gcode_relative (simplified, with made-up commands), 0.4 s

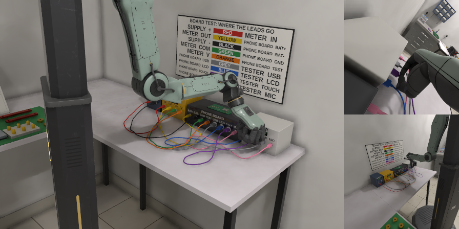R 554 -18 40, -1 2 -100, 44 -90 -2, 0, tips 22 44 129, 25 62 131, 8 53 78, -13 51 70. Base. Camera -195 -1003 643, 36 85 -38, 93 -38 3

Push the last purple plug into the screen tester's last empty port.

G91 G1 X6.3 Y3.0 Z0.0 A-0.3 B0.9 C0.4 S0.3
M100 (index) 0.1 -1.1 -0.2
M100 (middle) 0.0 0.0 -1.2
M100 (ring) 0.0 0.0 -1.1
